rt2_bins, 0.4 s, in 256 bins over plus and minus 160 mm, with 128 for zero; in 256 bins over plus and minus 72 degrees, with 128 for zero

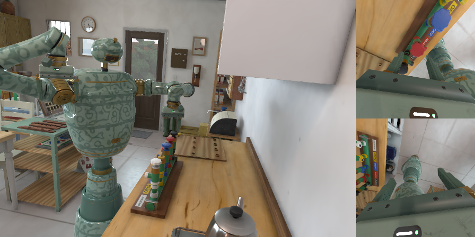R 252 -332 442, 0 0 -100, -50 -87 0, 110. L 420 150 261, 0 0 -100, -60 -80 0, 60. Base. Camera 1135 -684 619, -61 75 -26, 76 64 8

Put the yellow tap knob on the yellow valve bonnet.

0 128 128 128 128 128 128 0 99 188 127 128 129 129 117 128 128 128
